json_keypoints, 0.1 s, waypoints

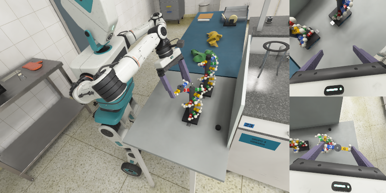R 481 -96 289, 35 -18 -92, -45 -89 0, 116. L 405 145 110, 23 -23 -95, -70 -71 0, 128. Base. Camera 575 -639 780, -34 65 -68, 94 29 -20
{"right": {"points": [439.3, -74.9, 399.2, 511.3, -35.6, 288.4, 450.5, -156.8, 288.9]}, "left": {"points": [377.3, 172.8, 223.4, 352.8, 92.7, 110.1, 456.8, 197.4, 109.7]}, "base": [0.0, 0.0, 0.000]}

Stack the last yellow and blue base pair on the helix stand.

{"right": {"points": [484.5, -11.7, 408.9, 562.2, 4.1, 298.7, 476.8, -89.9, 298.2]}, "left": {"points": [376.6, 172.9, 222.9, 353.1, 92.5, 109.7, 456.4, 197.9, 109.5]}, "base": [0.0, -0.1, 0.000]}
